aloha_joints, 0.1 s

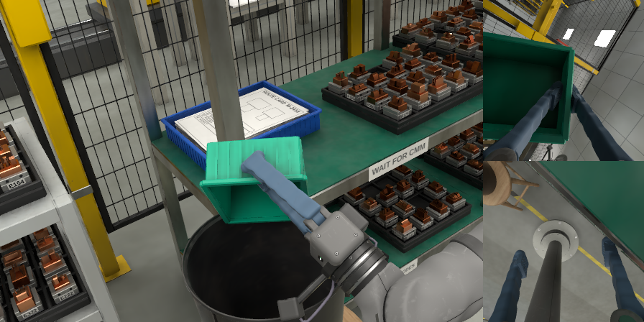R joints 107 19 -99 111 134 -97 97, 416 0 1025, 0 0 -100, 38 -93 0, 124. L joints 7 10 53 62 151 -95 31, 502 519 857, 86 -26 44, -27 52 81, 4. Camera 215 961 1207, 48 -69 -54, -86 -50 -13
[0.121, 0.179, 0.917, 1.091, 2.627, -1.665, 0.536, 0.03, 1.875, 0.326, -1.733, 1.929, 2.338, -1.698, 1.692, 1.00]

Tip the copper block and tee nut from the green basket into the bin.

[0.109, 0.164, 0.911, 1.152, 2.586, -1.632, 0.534, 0.00, 1.875, 0.327, -1.733, 1.930, 2.338, -1.698, 1.692, 1.00]
